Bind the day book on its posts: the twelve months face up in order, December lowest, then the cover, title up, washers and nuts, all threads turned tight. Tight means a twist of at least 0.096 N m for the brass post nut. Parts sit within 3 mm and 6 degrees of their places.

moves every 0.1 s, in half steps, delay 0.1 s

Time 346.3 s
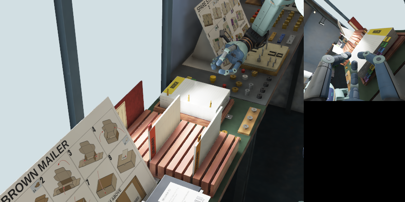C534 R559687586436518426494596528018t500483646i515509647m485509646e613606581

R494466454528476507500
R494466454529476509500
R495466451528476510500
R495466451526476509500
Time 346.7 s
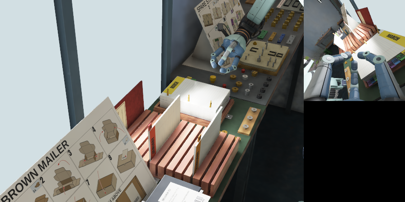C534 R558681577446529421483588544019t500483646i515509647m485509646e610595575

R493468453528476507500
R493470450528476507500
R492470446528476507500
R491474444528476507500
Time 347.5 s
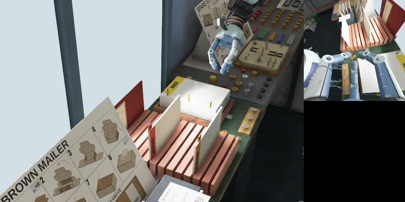C534 R555670552468558425453559566019t500483646i515509647m485509646e607569550

R483486430528476507500
R482490425528476507500
R483490424526478509500
R483490424528476510500
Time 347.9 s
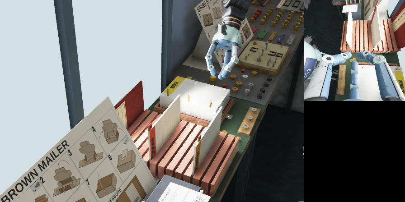C534 R551667537477572434438541567019t500483646i515509647m485509646e608560535

R485490425529476509500
R482492425528478507500
R481494424528478510500
R481496424528476510500
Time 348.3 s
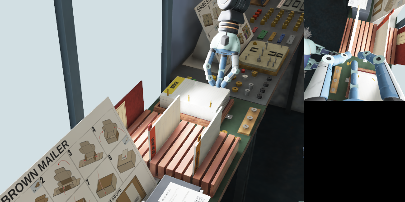C534 R548666520482584448425522562019t500483646i515509647m485509646e612553521

R479510422526478509500
R475528423524480509500
R474536437518484505500
R477538453512490505500
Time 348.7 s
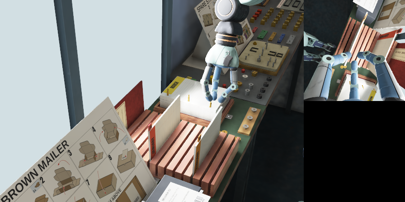C534 R543668504484592463414505551018t500483646i515509647m485509646e614551513

R483530469508494503500
R491518481504496502500
R496508490501498501500
hold
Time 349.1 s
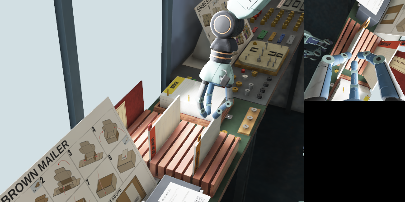C534 R539675496484594469411500546019t500483646i515509647m485509646e608553510

hold
hold
R504510499
R506522498
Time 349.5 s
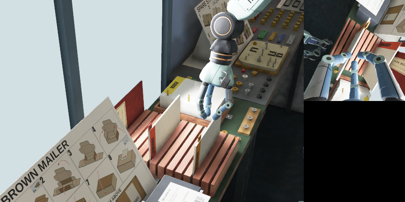C534 R539676495484594469411499545019t500483646i515509647m485509646e608553510

R506530498
R501532499t500505500i496497500m504498500
R500528500
R500520500t500505500i496497500m504497500
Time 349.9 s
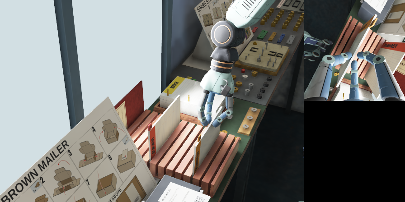C534 R540682495484594469411499545015t500485647i513508647m486508647e604554511

R503512500t500505500i495497500m504497500
Rt500499500i495497500m504497500
R500502500t500499500i495497500m500499500
Ri494496499m499500499
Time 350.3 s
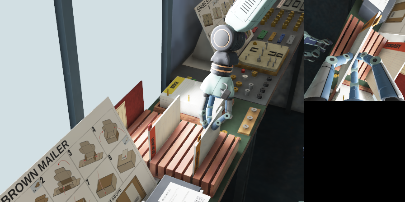C534 R541684495484594469411499545007t500487647i509506648m491506647e602556511

Rt500508497i493495495m507496496
Rt500517492i483490487m518490489
R500498500t500524485i475485477m527484479
R500486503t500524485i474483476m527484478
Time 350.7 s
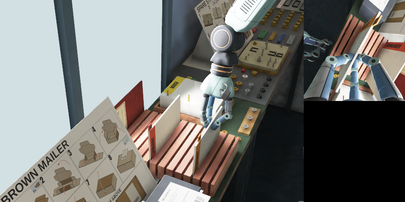C534 R541684495484594469411499546001t500489646i505504646m494505645e602556511

R501470504
R505452509
R509438516
R515432532499502499500
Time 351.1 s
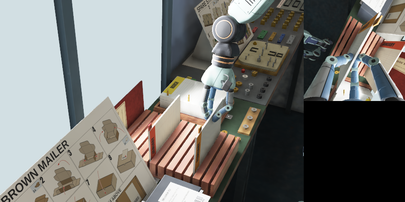C534 R541676497484594469411499546000t500489646i505504645m495504645e607553511

R517434549493504498500
R509454561482512495500
R501478568474518491500
R496494568471522488500
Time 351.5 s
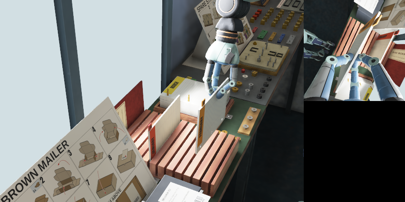C534 R544664508484591462414506551000t500489646i505504645m495504645e617550512

R496500565471522488500
R497500564469522490500
R496500562471522491500
R495500563471522491500
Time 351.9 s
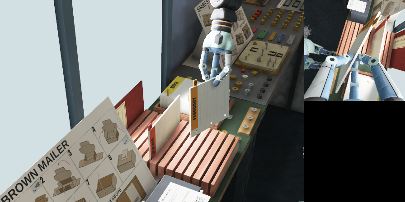C534 R543663522483581444425526561000t500489646i505504645m495504645e610554522

R495500563469522490500
R497500564469522490500
R497502564471522491500
R496500562471524491500
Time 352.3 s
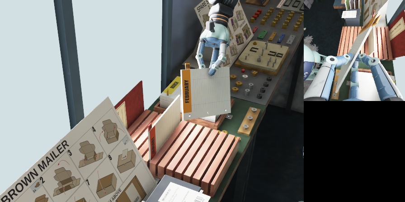C534 R542663536478568430438545564000t500489646i505504645m495504645e604561534

R496500562472522490500
R496500562471522491500
R498502561469522490500
R499504559469522490500
